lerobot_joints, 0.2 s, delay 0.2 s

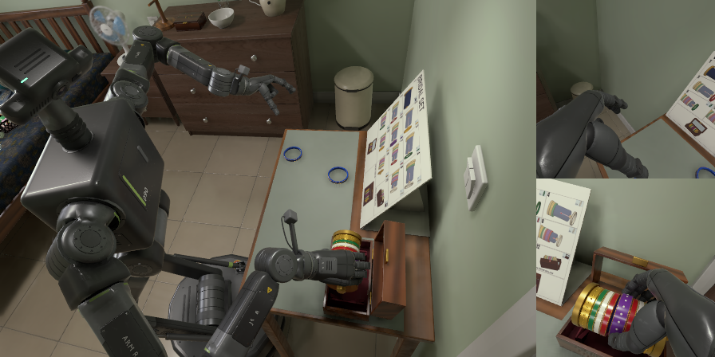R joints 42 54 -57 115 21 -58 90, 513 -190 125, 28 38 -88, 94 -32 16, 61, tips 14 7 125, 22 83 125, 4 84 125, -12 81 122, -27 84 109. L joints 44 90 -62 132 17 -56 138, 441 374 202, 58 -35 -74, -58 -81 -8, 95, tips 15 8 124, 24 -101 126, 6 -102 125, -10 -40 66, -21 -39 60. Torso joints 336. Camera 430 -557 915, -8 64 -76, 98 -9 -18
{"right_j1.pos": 42.5, "right_j2.pos": 53.5, "right_j3.pos": -57.4, "right_j4.pos": 115.4, "right_j5.pos": 21.0, "right_j6.pos": -57.9, "right_j7.pos": 90.2, "right_grip.pos": 64, "right_thumb_x.pos": 13.9, "right_thumb_y.pos": 7.3, "right_thumb_z.pos": 124.5, "right_index_x.pos": 21.6, "right_index_y.pos": 83.0, "right_index_z.pos": 125.5, "right_middle_x.pos": 3.9, "right_middle_y.pos": 84.4, "right_middle_z.pos": 125.5, "right_ring_x.pos": -12.3, "right_ring_y.pos": 81.2, "right_ring_z.pos": 121.8, "right_little_x.pos": -27.5, "right_little_y.pos": 83.8, "right_little_z.pos": 109.3, "left_j1.pos": 44.0, "left_j2.pos": 89.9, "left_j3.pos": -62.4, "left_j4.pos": 131.8, "left_j5.pos": 17.3, "left_j6.pos": -55.8, "left_j7.pos": 137.8, "left_grip.pos": 98, "left_thumb_x.pos": 14.9, "left_thumb_y.pos": 7.9, "left_thumb_z.pos": 124.3, "left_index_x.pos": 24.3, "left_index_y.pos": -101.5, "left_index_z.pos": 125.6, "left_middle_x.pos": 6.0, "left_middle_y.pos": -101.7, "left_middle_z.pos": 125.0, "left_ring_x.pos": -9.7, "left_ring_y.pos": -39.8, "left_ring_z.pos": 65.9, "left_little_x.pos": -21.4, "left_little_y.pos": -38.6, "left_little_z.pos": 59.8, "t1.pos": 335.9}

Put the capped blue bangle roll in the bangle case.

{"right_j1.pos": 42.5, "right_j2.pos": 53.6, "right_j3.pos": -57.4, "right_j4.pos": 115.5, "right_j5.pos": 21.0, "right_j6.pos": -58.0, "right_j7.pos": 90.1, "right_grip.pos": 48, "right_thumb_x.pos": 16.9, "right_thumb_y.pos": 46.3, "right_thumb_z.pos": 116.5, "right_index_x.pos": 20.8, "right_index_y.pos": 61.5, "right_index_z.pos": 122.3, "right_middle_x.pos": 3.8, "right_middle_y.pos": 71.2, "right_middle_z.pos": 123.2, "right_ring_x.pos": -12.5, "right_ring_y.pos": 76.7, "right_ring_z.pos": 120.8, "right_little_x.pos": -27.5, "right_little_y.pos": 82.5, "right_little_z.pos": 109.4, "left_j1.pos": 44.0, "left_j2.pos": 89.9, "left_j3.pos": -62.4, "left_j4.pos": 131.9, "left_j5.pos": 17.3, "left_j6.pos": -55.8, "left_j7.pos": 137.8, "left_grip.pos": 98, "left_thumb_x.pos": 15.0, "left_thumb_y.pos": 7.9, "left_thumb_z.pos": 124.5, "left_index_x.pos": 24.2, "left_index_y.pos": -101.4, "left_index_z.pos": 125.7, "left_middle_x.pos": 5.9, "left_middle_y.pos": -101.8, "left_middle_z.pos": 125.0, "left_ring_x.pos": -9.7, "left_ring_y.pos": -39.8, "left_ring_z.pos": 65.8, "left_little_x.pos": -21.2, "left_little_y.pos": -38.6, "left_little_z.pos": 59.9, "t1.pos": 335.9}
